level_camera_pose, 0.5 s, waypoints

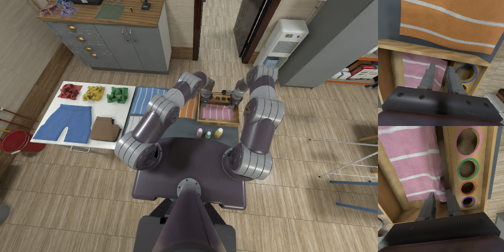R 315 834 487, 0 100 -1, 8 1 100, 29. L 112 833 506, 0 100 0, 9 0 100, 31. Base. Camera 1710, 0 93 36, 100 0 0
R579708372500600499508501600029 L528708376500600500509500600031 B500500500

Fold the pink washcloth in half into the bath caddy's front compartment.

R579714372500600499508501600029 L528715376500600501509500600031
